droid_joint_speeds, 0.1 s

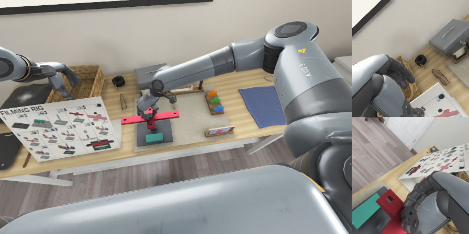R joints 86 42 -97 103 113 -34 -41, 474 55 169, 0 -1 -100, -19 98 -1, 19, tips 13 27 123, 25 61 124, 6 63 125, -14 43 56. L joints 84 108 -83 118 -95 50 -145, 509 299 359, 0 0 -100, -100 1 0, 49, tips 17 -14 123, 27 -80 125, 6 -80 125, -13 -40 67. Torso joints 724. Base. Head -10 58. Camera 117 -12 704, 52 -9 -85, -17 -98 0

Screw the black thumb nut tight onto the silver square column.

[0.01, 0.00, -0.01, 0.01, -0.01, 0.01, 0.02, 0.97, -0.003, 0.009, -0.010, 0.000, 0.000, 0.000, 0.000, 0.000, 0.000, 0.000, 0.000, 0.000, 0.00, 0.02, 0.00, 0.01, 0.01, -0.01, -0.01, 0.48, 0.000, 0.000, 0.000, 0.000, 0.000, 0.000, 0.000, 0.000, 0.000, 0.000, 0.000, 0.000, 0.000, 0.000, 0.000, 0.00, 0.00, 0.00]
